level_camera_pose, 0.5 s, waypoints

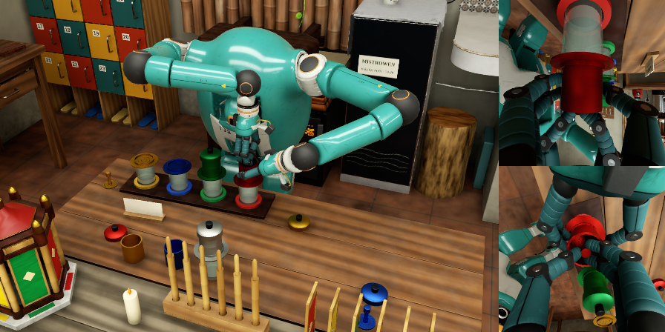R -18 801 1284, -1 100 -1, -50 -1 -87, 2, tips 0 -8 144, 12 13 146, -12 9 145. L -18 837 1277, -62 54 57, -68 -1 -73, 48, tips 0 33 145, 12 -33 146, -12 -31 146. Base. Camera 1723, -1 54 84, 100 2 0
R496700571499600499450499413002t500500500i500500500m500500500 L495709569438554557432499427048t500500500i500500500m500500500 B500500500

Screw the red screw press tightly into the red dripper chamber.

R496701570499600499400499493000t500524485i500480490m500484492 L495710569438554557432498427033t500470489i500525493m500525492
